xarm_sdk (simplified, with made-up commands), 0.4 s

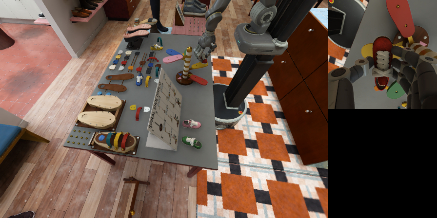R 400 132 194, 0 -1 -100, 92 39 -1, 37, tips 0 -30 175, 30 27 177, 0 30 178, -30 28 178. Base. Camera 616 1067 858, 6 -54 -84, -100 -8 -1
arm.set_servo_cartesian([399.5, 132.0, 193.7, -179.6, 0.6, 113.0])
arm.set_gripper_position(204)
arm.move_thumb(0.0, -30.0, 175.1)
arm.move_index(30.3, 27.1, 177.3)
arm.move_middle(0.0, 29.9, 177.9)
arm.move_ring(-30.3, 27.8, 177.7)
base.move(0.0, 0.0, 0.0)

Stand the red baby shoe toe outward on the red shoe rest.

arm.set_servo_cartesian([401.7, 221.0, 157.7, -180.2, 0.2, 137.0])
arm.set_gripper_position(122)
arm.move_thumb(0.0, -21.0, 172.7)
arm.move_index(30.3, 24.1, 176.6)
arm.move_middle(0.0, 21.9, 176.0)
arm.move_ring(-30.3, 22.5, 175.7)
base.move(-0.1, 0.0, 0.0)
